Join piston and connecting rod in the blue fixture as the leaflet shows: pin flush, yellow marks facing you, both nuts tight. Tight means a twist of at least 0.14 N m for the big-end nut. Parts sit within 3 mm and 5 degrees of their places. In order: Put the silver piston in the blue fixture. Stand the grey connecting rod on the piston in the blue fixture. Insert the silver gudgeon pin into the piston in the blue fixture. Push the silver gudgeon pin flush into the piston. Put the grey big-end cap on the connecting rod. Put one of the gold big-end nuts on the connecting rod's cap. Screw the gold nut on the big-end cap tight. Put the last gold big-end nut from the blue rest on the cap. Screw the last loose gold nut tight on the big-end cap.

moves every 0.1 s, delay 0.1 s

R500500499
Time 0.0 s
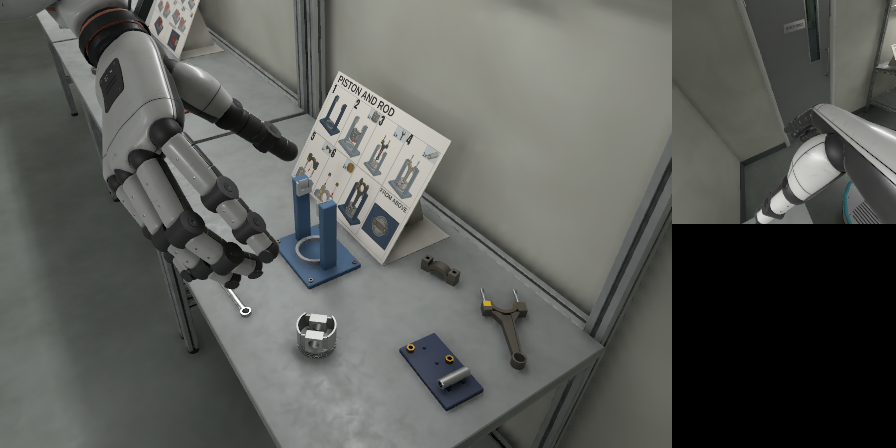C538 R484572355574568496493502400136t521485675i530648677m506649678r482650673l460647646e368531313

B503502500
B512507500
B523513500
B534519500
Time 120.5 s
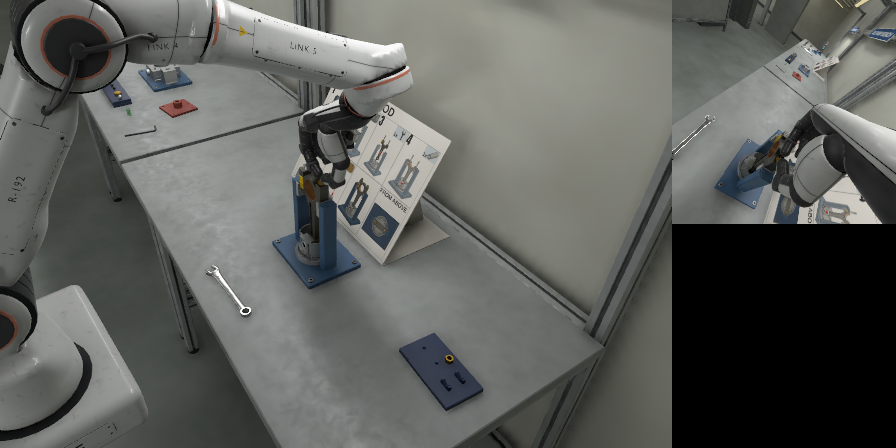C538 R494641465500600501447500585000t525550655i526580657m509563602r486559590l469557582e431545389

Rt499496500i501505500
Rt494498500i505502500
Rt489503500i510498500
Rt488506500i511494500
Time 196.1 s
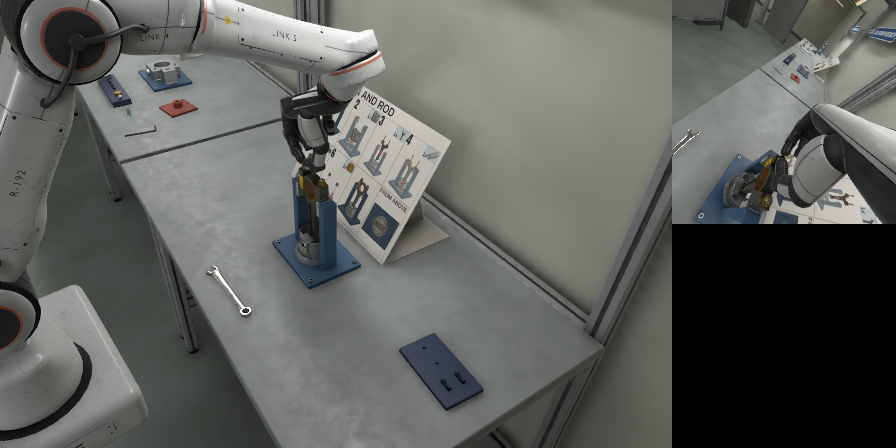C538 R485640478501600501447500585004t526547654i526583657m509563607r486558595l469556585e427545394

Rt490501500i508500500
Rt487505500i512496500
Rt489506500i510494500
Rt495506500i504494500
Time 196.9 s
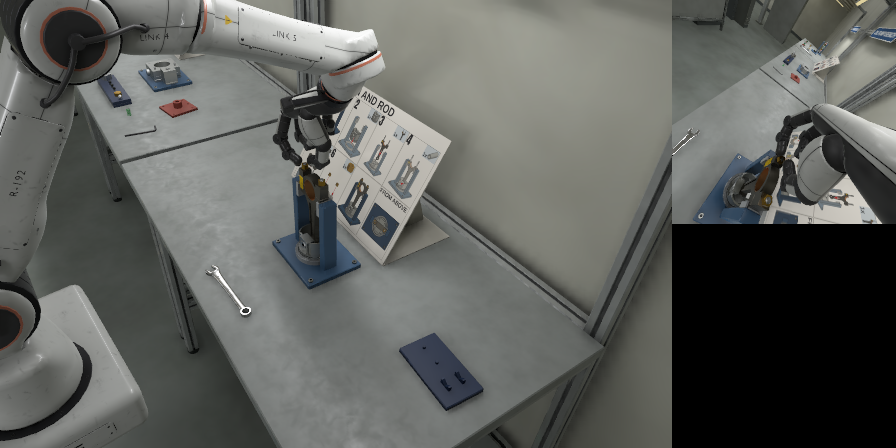C538 R485640478501600501447500585000t513556655i536575657m509563607r486558595l469556585e427545394

R500500499t506503498
Rt507502498i496498498
Rt508502498i496498498
Rt508503497i495498497
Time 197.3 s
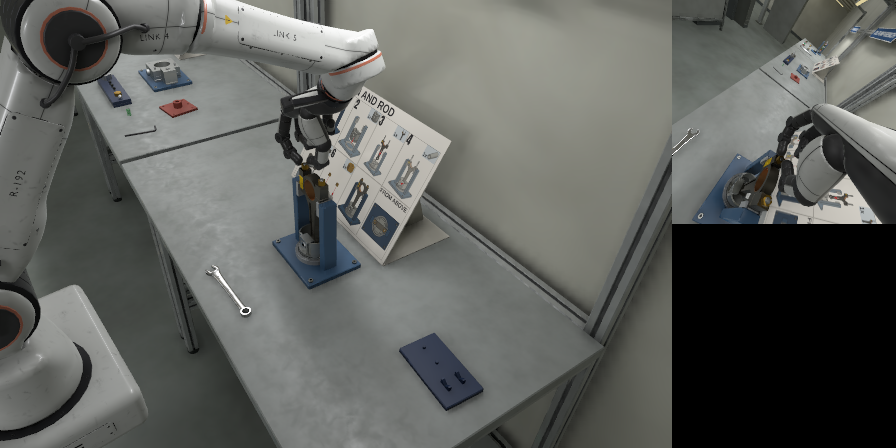C538 R485640478501600501447500585000t519553656i532578658m509563607r486558595l469556585e427545394

R499500498t508503497i495497497
Rt507504497i496497497
hold
Rt503500500i498500500
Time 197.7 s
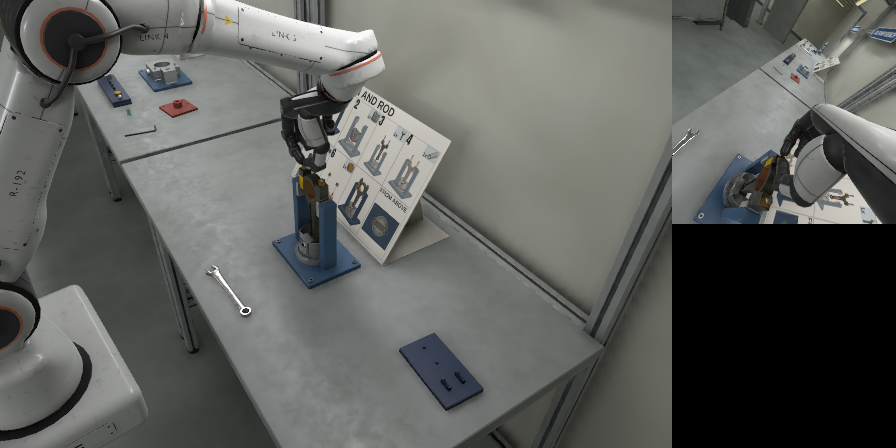C538 R485640478501600501447500585000t524551655i527579657m509563607r486558595l469556585e427545394

Rt502497500i499503500
Rt502495500i499505500
Rt498496500i501504500
Rt493499500i506501500
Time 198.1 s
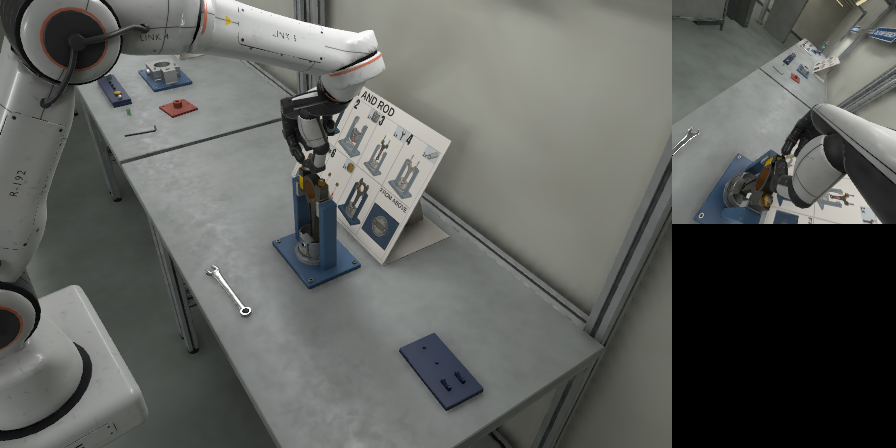C538 R485640478501600501447500585004t526547655i526583657m509563607r486558595l469556585e427545394

Rt488503500i511497500
Rt487506500i511494500
Rt492507500i506494500
Rt499506499i500494499
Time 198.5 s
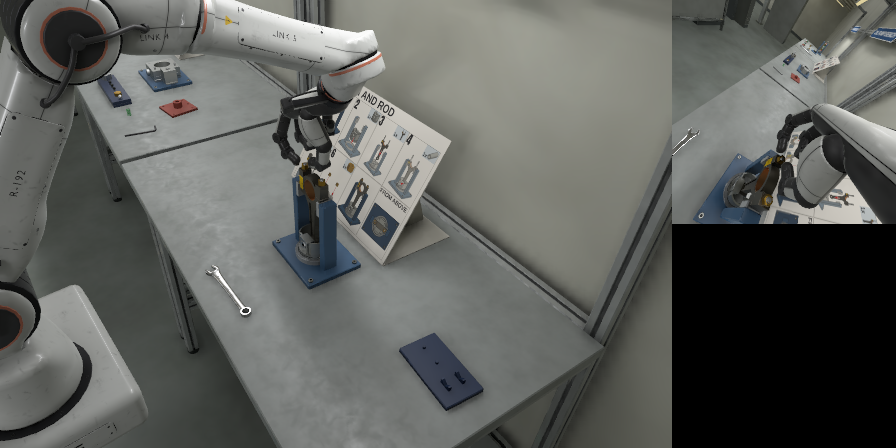C538 R485640478501600501447500585000t511554655i539577657m509563607r486558595l469556585e427545394

Rt504506499i496494499
Rt506506498i496494498
Rt505503499i497497499
Rt506503499
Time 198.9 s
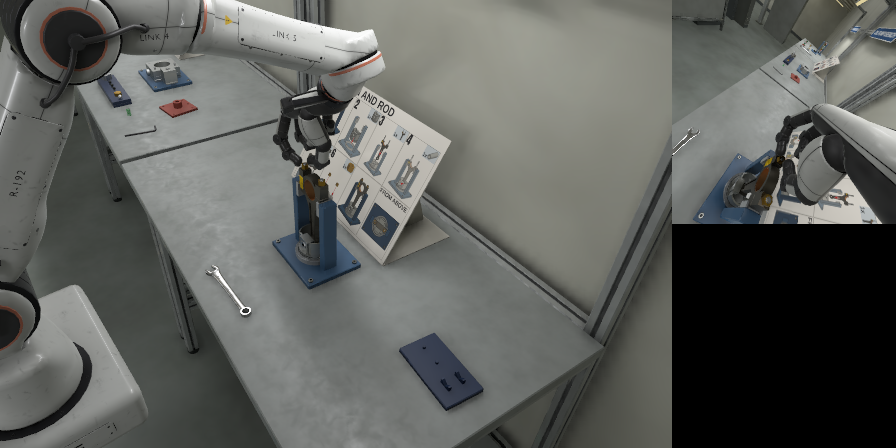C538 R485640478501600501447500585000t513556655i536575657m509563607r486558595l469556585e427545394

Rt506502499i496498498
Rt507502498i495498497
Rt508502498i495498497
Rt508503497i495497497
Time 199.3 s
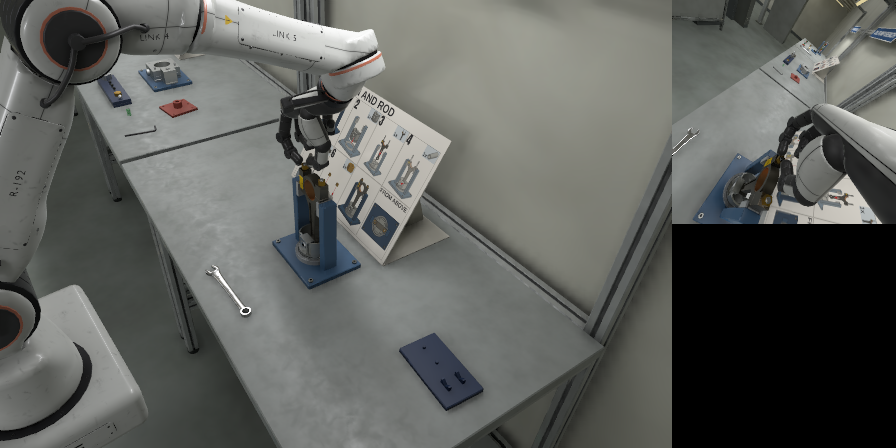C538 R485640478501600501447500585000t519553655i531578658m509563607r486558595l469556585e427545394

Rt507503498i495497498
Rt507504498
hold
Rt503499499i500502500
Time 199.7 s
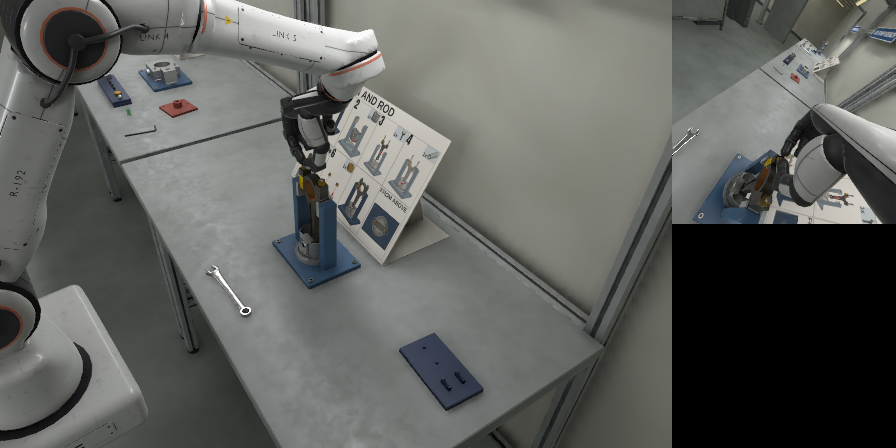C538 R485640478501600501447500585000t526551656i526579657m509563607r486558595l469556585e427545394

Rt501496499i499505500
hold
Rt495497500i504503500
Rt489501500i509499500
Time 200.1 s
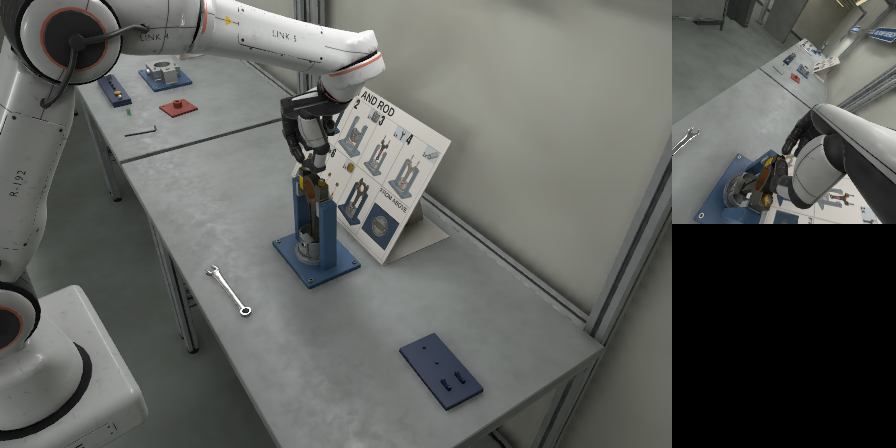C538 R485640478501600501447500585004t525548655i526584657m509563607r486558595l469556585e427545394

Rt486505500i512495500
Rt490507500i508494500
Rt497506500i503494499
Rt503506499i498494498
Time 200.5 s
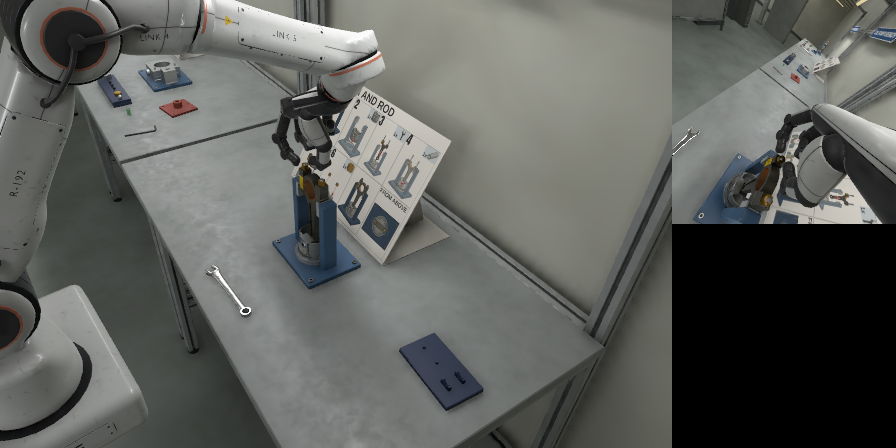C538 R485640478501600501447500585000t512554655i538577657m509563607r486558595l469556585e427545394

Rt506506499i496493498
Ri496496499
Rt505503499
Rt506502498i496498498
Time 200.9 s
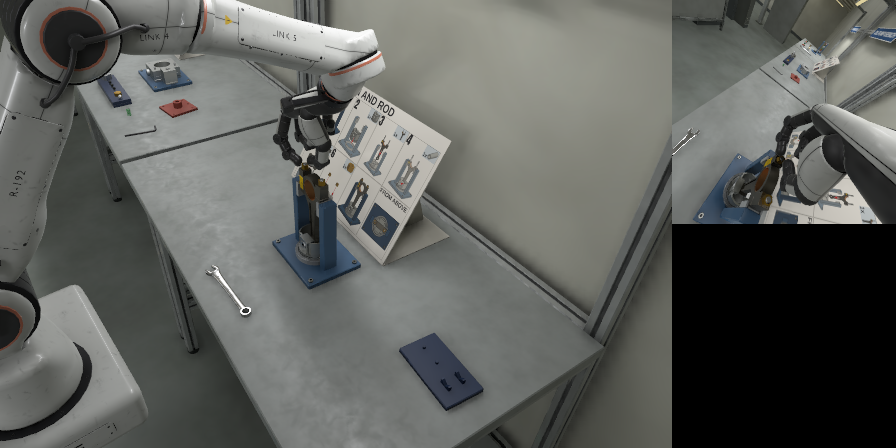C538 R485640478501600501447500585000t514556655i536575657m509563607r486558595l469556585e427545393

Rt507502498i496498498
Rt508502498i496498498
Rt508503498i496497498
Rt507503497i495497497
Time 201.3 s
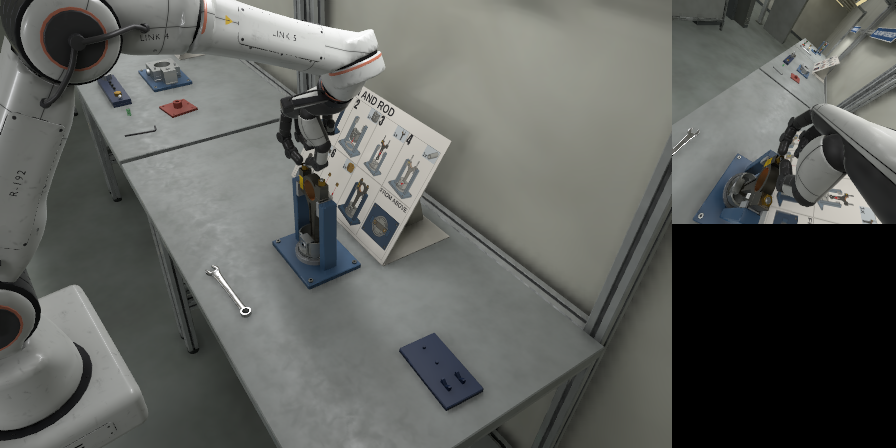C538 R485640478501600501447500585000t520553656i531578658m509563607r486558595l469556585e427545394

Rt506504497
Rt505505497
Rt503500500i499501500
Rt502497500i498504500
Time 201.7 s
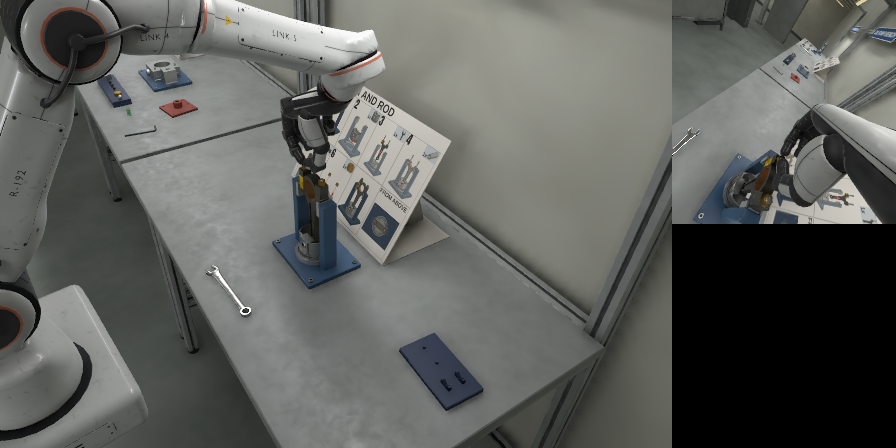C538 R485640478501600501447500585000t526551655i526579657m509563607r486558595l469556585e427545394

Rt502495500i499505500
Rt497496500i501504500
Rt491499500i507500500
Rt487504500i511496500
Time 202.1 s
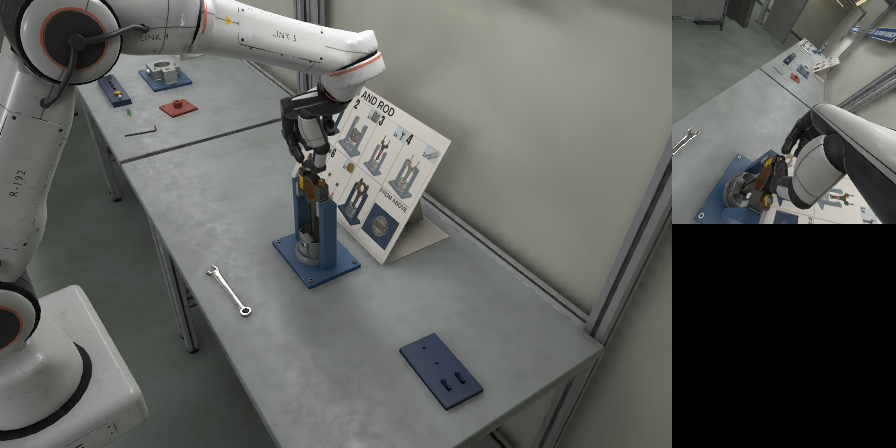C538 R485640478501600501447500585005t522547655i529584657m509563607r486558595l469556585e427545394

Rt488507500i511494500
Rt494507499i505494499
Rt501506499i500494499
Rt505506499i496494499
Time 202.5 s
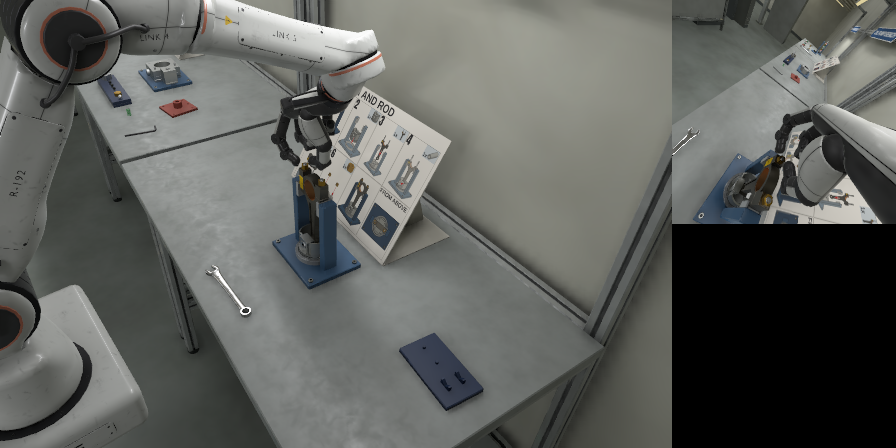C538 R485640478501600501447500585000t513556655i538575656m509563607r486558595l469556585e427545394

Rt505506499i495494499
R499500499t505503499i497497499
Ri497497498
Rt507502498i496498497
